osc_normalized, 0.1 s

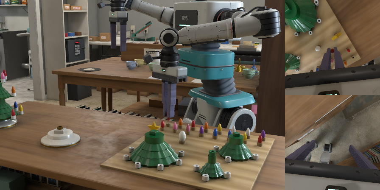R 404 -176 1032, 0 0 -100, 0 -100 0, 128. L 411 378 858, 0 -1 -100, 24 -97 1, 12. Base. Camera 955 1465 1203, -37 -90 -23, -92 38 0

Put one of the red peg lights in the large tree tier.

[0.000, 0.000, 0.000, 0.000, 0.000, 0.000, -1.00, 0.060, 0.119, -0.011, -0.001, 0.001, 0.097, 0.87, 0.000, 0.000, 0.000]
